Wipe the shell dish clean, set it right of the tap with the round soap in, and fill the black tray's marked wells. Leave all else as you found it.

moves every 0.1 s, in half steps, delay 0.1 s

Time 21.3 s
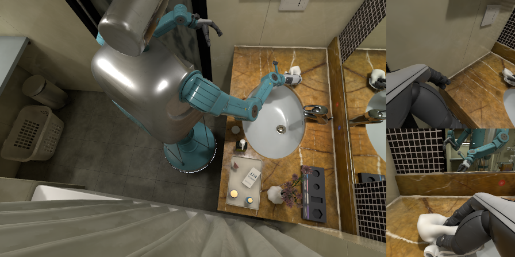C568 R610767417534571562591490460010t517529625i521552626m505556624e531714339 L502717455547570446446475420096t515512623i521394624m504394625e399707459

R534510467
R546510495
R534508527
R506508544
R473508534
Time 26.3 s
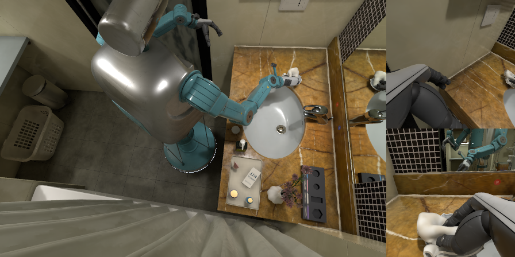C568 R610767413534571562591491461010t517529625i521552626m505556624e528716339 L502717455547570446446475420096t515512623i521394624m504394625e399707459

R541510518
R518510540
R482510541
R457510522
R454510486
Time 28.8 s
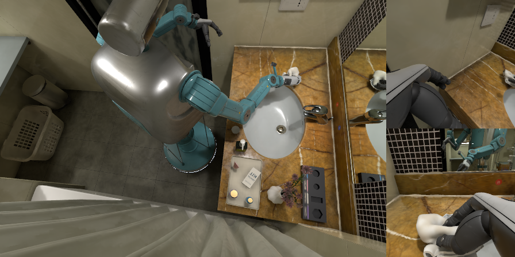C568 R610767413534571562591490461010t517529625i521552626m505556624e526717340 L502717455547570446446475420096t515512623i521394624m504394625e399707459

R547510503
R529508532
R498508543
R464510529
R452510501
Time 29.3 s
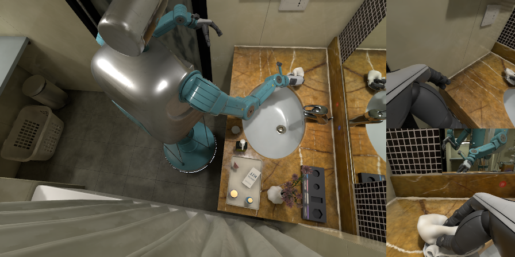C568 R615767418534571562591490460010t517529625i521552626m505556624e528714348 L502717455547570447446475420096t515512623i521394624m504394625e399707459

R463510469
R493510452
R527510462
R545510488
R539510521
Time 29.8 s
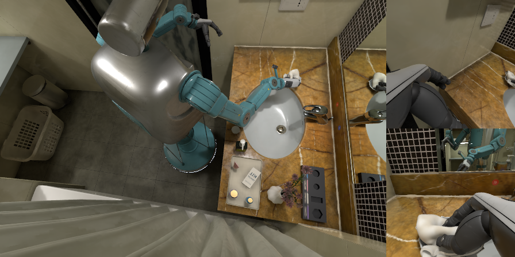C568 R613767412534571562591491461010t517529625i521552626m505556624e527716342 L502717455547570447446475420096t515512623i521394624m504394625e399707459

R524508537
R510510527
R503510510
hold
hold
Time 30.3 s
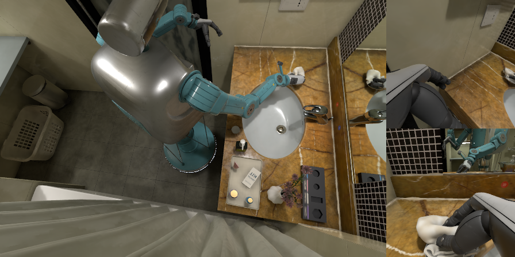C568 R618767417534571562591490461010t517529625i521552626m505556624e530713349 L502717455547570447446475420096t515512623i521394624m504394625e399707459

hold
R492510501
R471510510
R453510513498500502500
R454510488
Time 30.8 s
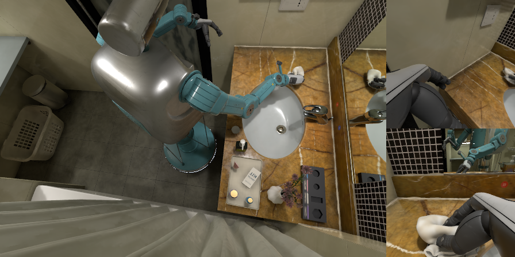C568 R614767418534571562591490461010t517529625i521552626m505556624e527715348 L502717455547570447446475420096t515512623i521394624m504394625e399707459

R470510462
R505510453
R536510467
R545510502
R535508529
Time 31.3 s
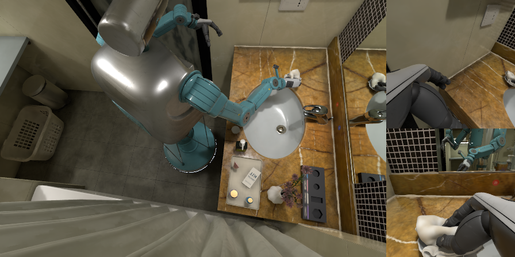C568 R614767412534571562592491461010t517529625i521552626m505556624e527716344 L502717455547570447446475420096t515512623i521394624m504394625e399707459

R502510542
R471510535
R452510505
R458510474
R489510453
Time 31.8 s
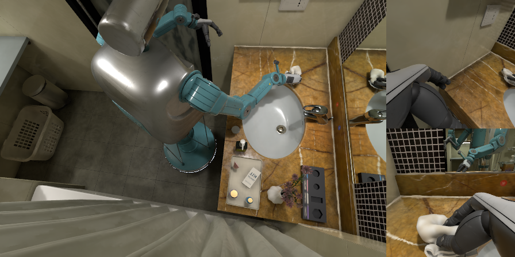C568 R611767418534571561591491461010t517529625i521552626m505557624e523717345 L502717455547570446446475420096t515512623i521394624m504394625e399707459

R522510456
R542510486
R543510516
R516510538
R484510543
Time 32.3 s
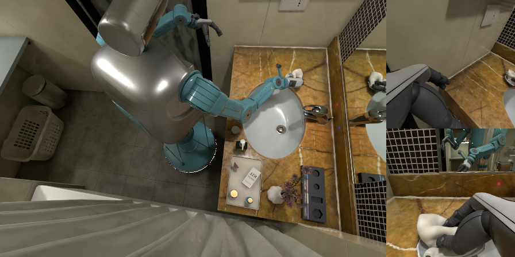C568 R617767415534571561591491461010t517529625i521552626m505556624e528714348 L502717455547570447446475420096t515512623i521394624m504394625e399707459

R458510520
R452510489
R474510459
R505510451
R536510471
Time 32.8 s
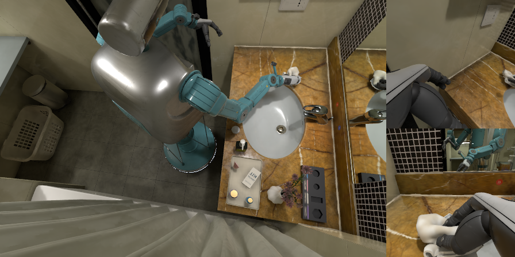C568 R610767414534571561591491461010t517529625i521552626m505556624e523718343 L502717455547570446446475420096t515512623i521394624m504394625e399707459

R549510501
R531508530
R500508544
R468510531
R450510505
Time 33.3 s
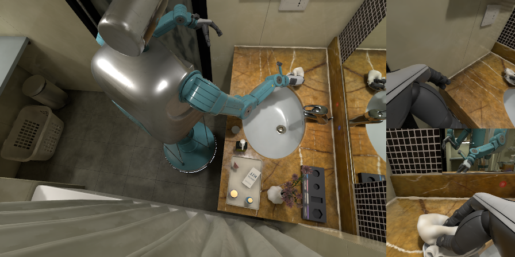C568 R616767418534571561591491461010t517529625i521552626m505556624e526715350 L502717455547570447446475420096t515512623i521394624m504394625e399707459

R461510471
R489510453
R525510460
R546510483
R539510519
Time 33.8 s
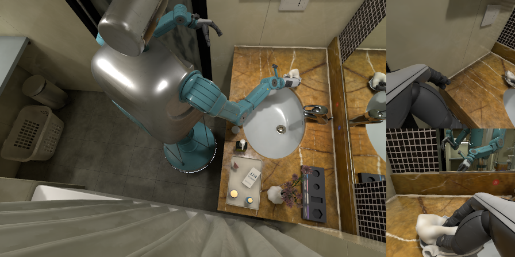C568 R613767412534571562592491461010t517529625i521552626m505556624e525717344 L502717455547570447446475420096t515512623i521394624m504394625e399707459

R518508540
R481510539
R456510520
R454510486
R472510460
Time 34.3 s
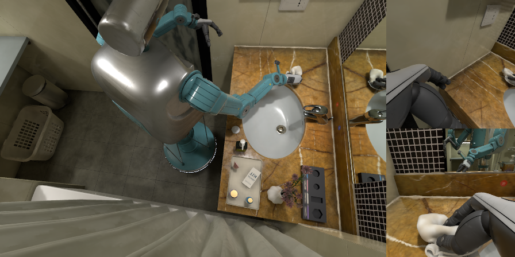C568 R612767418534571561591491461010t517529625i521552626m505556624e522717348 L502717455547570446446475420096t515512623i521394624m504394625e399707459

R509510452
R538510468
R545510504
R533508532
R498508543
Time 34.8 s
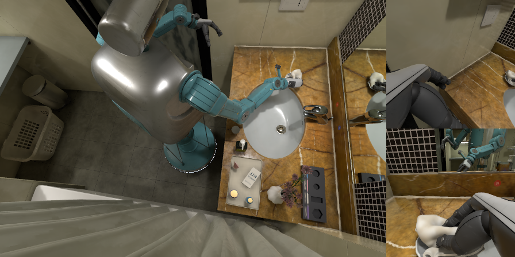C568 R616767414534571562592491461010t517529625i521552626m505556624e526715349 L502717455547570447446475420096t515512623i521394624m504394625e399707459

R468510533
R460514502
R472516474
R496516470
R513514480i496473486
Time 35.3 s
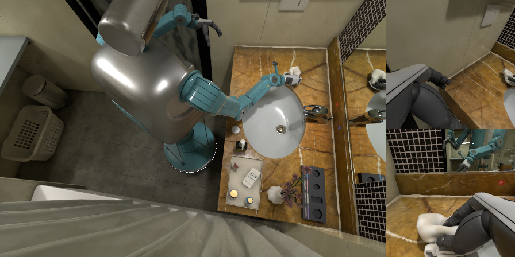C568 R611767416534571562591490461010t517529625i521552626m505556624e522718347 L502717455547570446446475420096t515512623i521394624m504394625e399707459

hold
hold
R501510496
hold
R500498500500500500500
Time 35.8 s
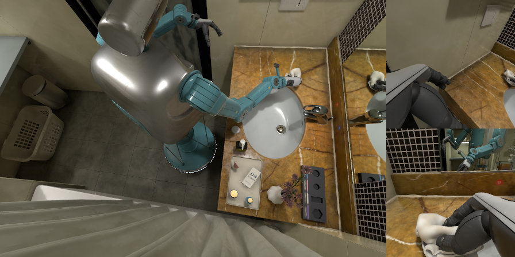C568 R613767415534571562592491461010t517529625i522552626m505556624e523717347 L502717455547570447446475420096t515512623i521394624m504394625e399707459

R498488498498500500500
R490478499
R467466507500496500500
R442460518502492500500e471518470
R419478526502492500500e469518466
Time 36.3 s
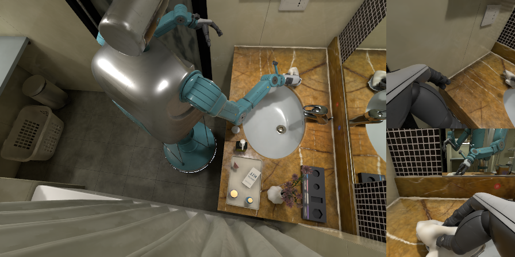C568 R606761416532571562592491463010t517529625i522552626m505557624e519720342 L503717455547570446446475420096t515512623i521394624m504394625e399707459

R404498532504490499500e465516471
R398504535502488500500e467514470
R396502535500486500500e472512474
R398504533500484500500e482508474
R407512530500482500500t502539483e481506481
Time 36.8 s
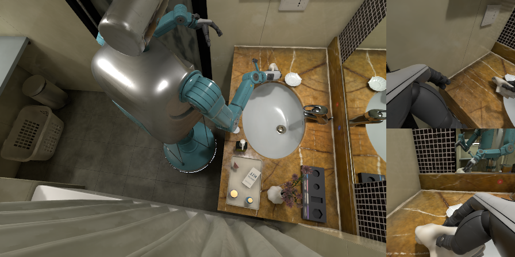C568 R579761425526571566596491473010t518529625i522552626m505556624e511723335 L503717455547570446446475420096t515512623i521394624m504394625e399707459

R438534519498486500500e483504492
R467548513498490500500e496500501
R488536504e506498499
hold
R500504498500498500500
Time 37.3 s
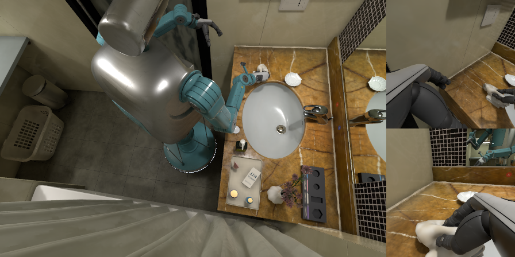C568 R570768428521571567597490480010t518529625i522551626m505556624e509724334 L503717455547570447446475420096t515512623i521394624m504394625e399707459

hold
R500504500
Rt502538484i496475487
R500502500t500524492i498489495m499502500
Rt498498499i500516502m499515502
Rt497482500i500531500m499521502
Rt497478499i499530498m500525500
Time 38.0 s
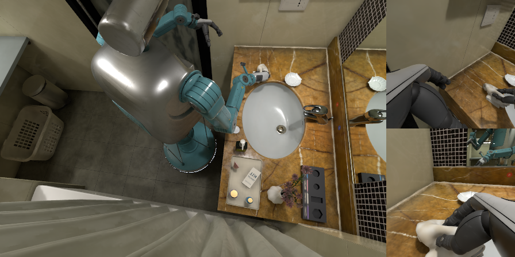C568 R570768428521571567598490480019t518528625i522560627m504564625e509724334 L502717455547570446446475420096t515512623i521394624m504394625e399707459

R502500500t497478498i498523496m500522499
R502492500t499491499i499508499m500516499
R500466500t500499500i500501500m500510499
R500442500t501503501i500497501m500503500
R500432500t501509500i500494500m500495500
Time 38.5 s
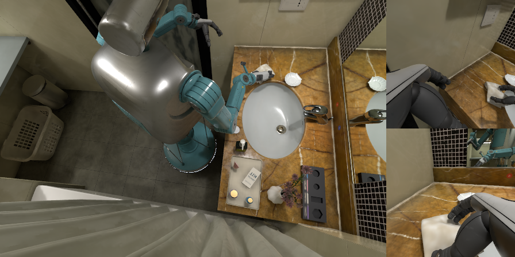C568 R570763428521571567598490480067t515507624i521586625m504592624e510724333 L503717455547570446446475420096t515512623i521394624m504394625e399707459

R502440500t501515499i500490499m500490500
R502464500t500499500i500501500m500495501
Rm500498501
hold
Rt500497500m500499500
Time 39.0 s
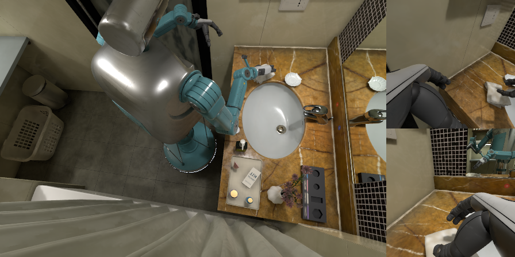C568 R570753428521571567598490480058t515511625i521583625m504585625e511723332 L503717455547570446446475420096t515512623i521394624m504394625e399707459

R506500497500502500500t500496500i500503500m500502500
R529502488498510502500t500491500i500509500m500508500e513496504
R555504476499520506500t500486500i500514500m500513500e520494511
R572506467497528507500t500484499i500516499m500517500e521492519
R580506464495532507500t500486499i500513499m500514500
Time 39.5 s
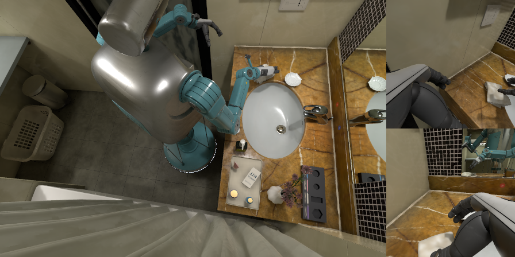C568 R578754424525572564595493471082t515499625i521596626m504595626e515722334 L503717455547570447446475420096t515512623i521394624m504394625e399707459

R581504462495532509500i500507499
R583502460497532508500i500503499
R583500456497530508500
R579498456495526509500e538482523
R568498464495522507500e537480519
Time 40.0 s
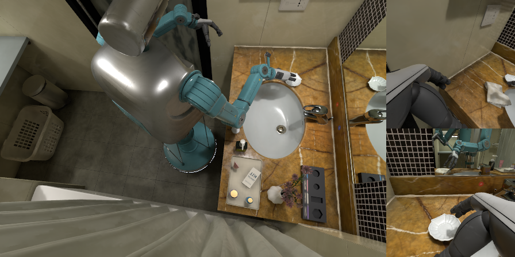C568 R601755413536577553584498445096t515488623i521602625m504606626e522719341 L503717455547570447446475420096t515512623i521394624m504394625e399707459

R551500473497516505500
R526500486498510502500
hold
R500500500500500500500
hold
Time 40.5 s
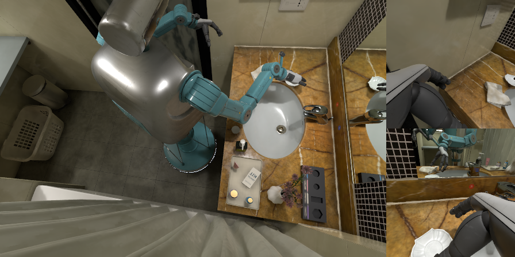C568 R610754408539579548578500437096t515488623i521601626m504606626e526716344 L503717455547570447446475420096t515512623i521394624m504394625e399707459

hold
hold
hold
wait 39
R506526511
R509552521
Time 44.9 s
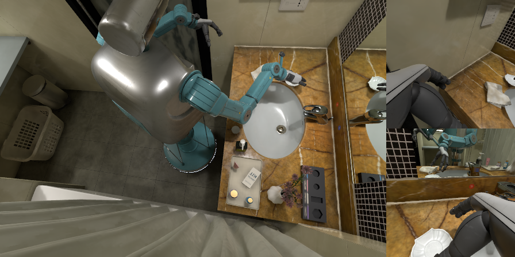C568 R610756409538579548578500438096t515488623i521601626m504606626e526716345 L502717455547570447446475420096t515512623i521394624m504394625e399707459

R512560525
R513552520
R508532513
hold
hold
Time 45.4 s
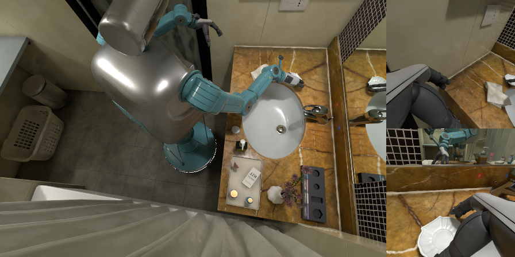C568 R612767413539579548578500438096t515488623i521601626m504606626e527713353 L503717455547570447446475420096t515512623i521394624m504394625e399707459

hold
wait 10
R503512504t500506502i500501500m500499500
R507522507t500510502i500498500m500496500
R505516505t500508501
Ri500497500m500496500
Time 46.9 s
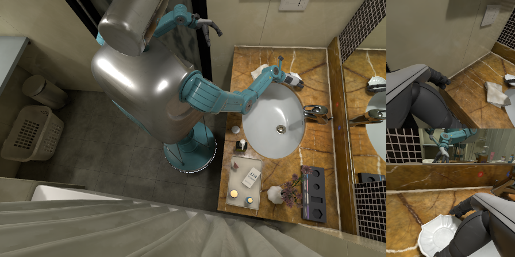C568 R613770414538579548578500438093t515494625i521600626m504604625e528712355 L503717455547570447446475420096t515512623i521394624m504394625e399707459

Rt500497500i500501500m500495500
hold
Rm500495500
Rm500495500
Rm500495500
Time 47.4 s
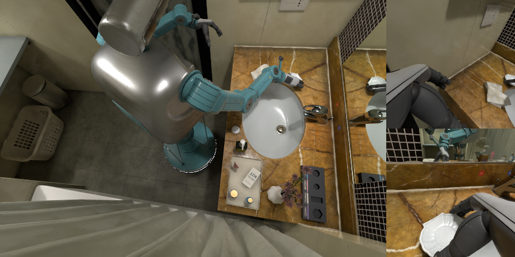C568 R613770414539579548578500438092t515492624i521601626m504598625e528712355 L503717455547570446446475420096t515512623i521394624m504394625e399707459

Rm500495500
Rm500495500
Rm500495500
Rm500495500
Rm500495500
Rt500501500m499500500
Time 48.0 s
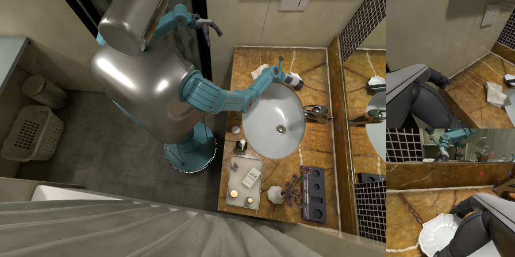C568 R613770414539579548578500438089t515492624i521601626m504590625e528712355 L503717455547570446446475420096t515512623i521394624m504394625e399707459

Rt500507502i500496501m500499500
Rt500512503i500493502m500498500
Rt500514503i500492502m500496500
Rt500512502m500495500
R500488500
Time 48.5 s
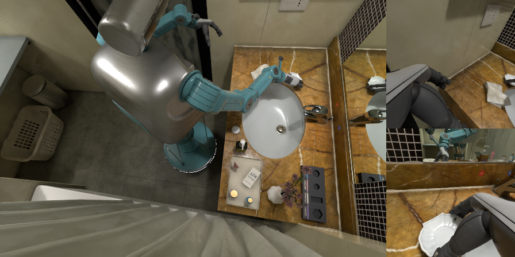C568 R613770414539579548578500438084t515496625i521599626m504590625e528712355 L503717455547570446446475420096t515512623i521394624m504394625e399707459

R502468498i499493501
R503442493
R503422490500502500500
R505410477498506498500e508504469
R509402464496508499500
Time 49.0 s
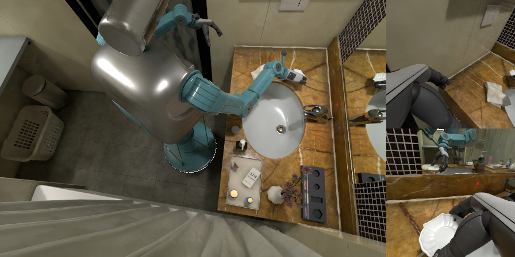C568 R614754411540579547577499436082t515496625i521598626m504589626e528714349 L503717455547570446446475420096t515512623i521394624m504394625e399707459

R511408450493510497500
R513414437493514497500
R515426425491516495500
R518438415489518495500
R521452406489520495500e516496459
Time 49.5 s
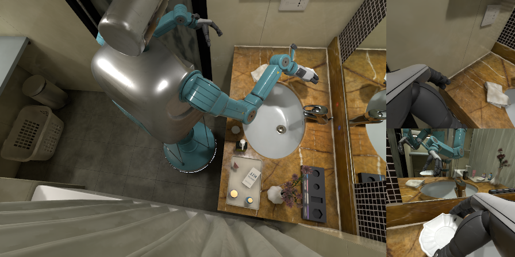C568 R618733393548580536568492427082t515496625i521598626m504589626e531714340 L503717455547570446446475420096t515512623i521394624m504394625e399707459

R522462402489520494500e516494455
R524472402487520494500e512494456
R522478400487522494500e508494458
R522486398489522495500e506496457
R521492396489520495500e503494453
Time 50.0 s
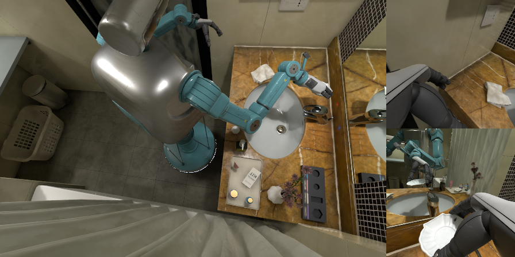C568 R624725366557581517552481417082t515496625i521598626m504589626e534712328 L503717455547570446446475420096t515512623i521394624m504394625e399707459

R521498394489518495500e499494450
R521506394491516495500e497494448
R517520396495514497500
R516532401500510498500
R509552410506502501500
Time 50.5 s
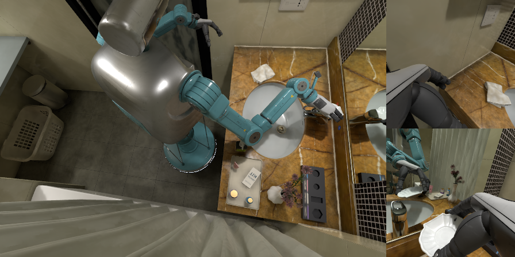C568 R629729338561579505541475412082t515496625i521598626m504589626e531712315 L503717455547570446446475420096t515512623i521394624m504394625e399707459

R503572423513494504500
R498590442517486506500e462504447
R494600458521482507500e465502455
R492600471521480507500e471502466
R491596479519482505500e479500479
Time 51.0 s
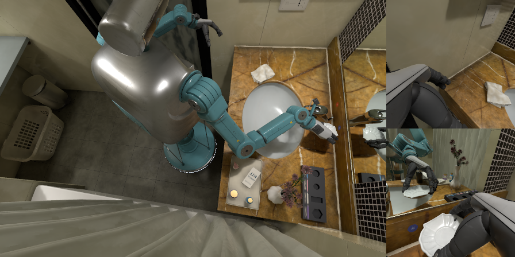C568 R628752324554580525552491415082t515496625i521598626m504589626e523712302 L503717455547570446446475420096t515512623i521394624m504394625e399707459

R491584483515486504500t499510501i499493501
R494572487511490505500
R497558492507494503500
R498542498504496501500
R498524500
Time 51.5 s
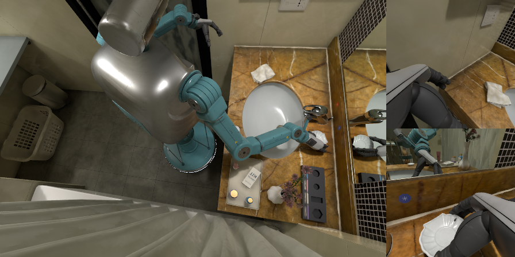C568 R627770321549579537560500420082t514496625i521597626m504588625e521713303 L503717455547570447446475420096t515512623i521394624m504394625e399707459

R498512500
hold
hold
R502502500500500500500
hold
hold
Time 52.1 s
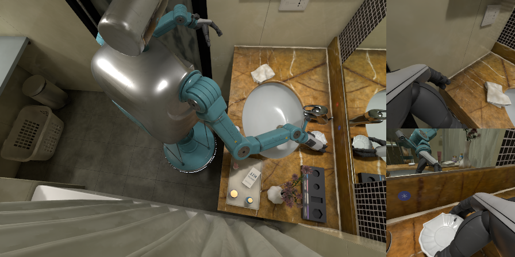C568 R627770321550578537560499420082t514495625i521597626m504587625e521713303 L502717455547570446446475420096t515512623i521394624m504394625e399707459

Rt501513502i499493501m501496500
hold
R500500500500500500500
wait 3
Rt500508501i500495501m500498500
Rt500502500i500499500m500499500
Rt500499500i500501500m500501500
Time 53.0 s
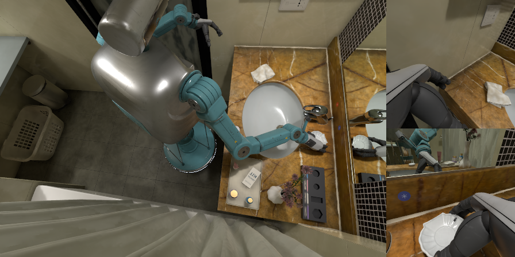C568 R627770321550578537560500420082t515495625i521597626m505587625e521713303 L503717455547570446446475420096t515512623i521394624m504394625e399707459

Rt500499500i500502500m500502500
Rt500499500i500502500m500503500
Rt500498500i500502500m500503500
Rt501496499i500504499m500510500
Rt501496499i500504499m500517499
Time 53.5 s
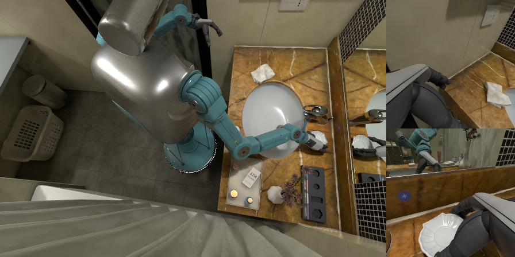C568 R627770321550578537560500420089t514492624i521601626m505591625e521713303 L503717455547570446446475420096t515512623i521394624m504394625e399707459

Ri500504499m500519499
Rm500510499
Rm500502500
Rt500499500m500498501
R500496500
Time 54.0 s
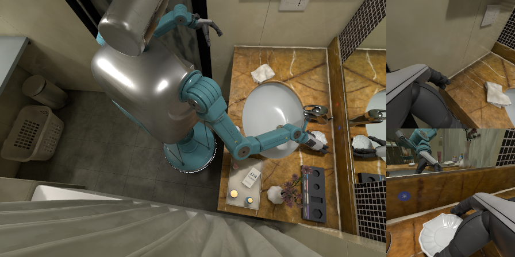C568 R627770321550578537560500420096t515488623i521604625m505608625e521713303 L503717455547570446446475420096t515512623i521394624m504394625e399707459

R496486503500500502500
R491470505499498504500
R478448513497492505500
R461434526492486503500
R439442539486478504500e470482448
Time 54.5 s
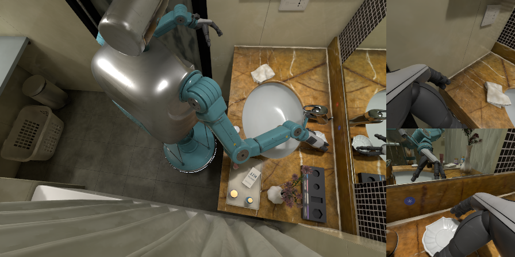C568 R622760324546581537564499423096t515488623i521604625m505607625e518711296 L503717455547570446446475420096t515512623i521394624m504394625e399707459

R423462552483470507500e469482450
R413484557481466509500e468484460
R410496560481466509500e471488470
R410502560483466507500e476490473
R410506561483466507500e481492479
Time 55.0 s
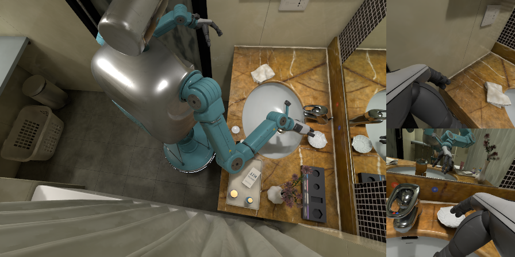C568 R599755339531589534583492445096t515488623i521604625m505607625e510708287 L502717455547570446446475420096t515512623i521394624m504394625e399707459

R410506561483466509500e488492486
R410504563481466509500e493494491
R408506564483466507500e495496495
R408506564483464507500
R410504565483464507500
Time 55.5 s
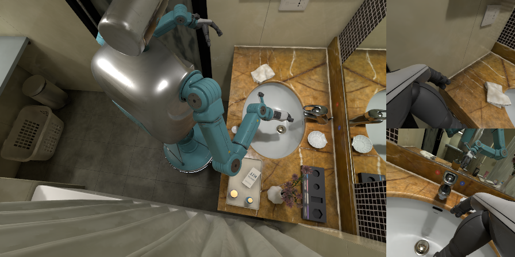C568 R575757355516595526596490475096t515488623i521604625m505607625e507707285 L503717455547570447446475420096t515512623i521394624m504394625e399707459

R410502565485466506500e506512515
R410500565485468506500e505516521
R410496565485470506500e504520530
R408494566485470506500e499526538
R408492564487472506500e494532545
